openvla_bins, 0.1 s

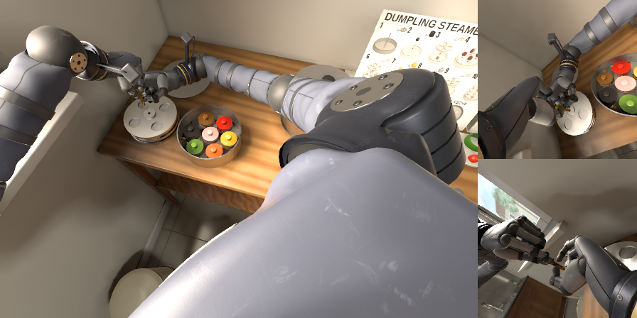R -265 -157 584, -25 85 -46, -97 -23 10, 4, tips 17 32 107, 18 59 108, 7 44 64, -10 43 56, -22 41 51. L -259 -176 560, -9 40 91, -25 88 -41, 0, tips 14 -37 123, 16 -55 125, 6 -44 69, -10 -40 61, -21 -39 55. Base. Head -45 65. Camera 1519, 0 -42 -91

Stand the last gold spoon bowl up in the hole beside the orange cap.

128 128 128 128 128 128 15 128 126 128 128 130 128 128 128 129 128 128 127 128 128 128 128 128 128 128 128 128 0 128 128 128 128 128 128 128 128 128 128 128 128 128 128 128 128 128 128 128 128
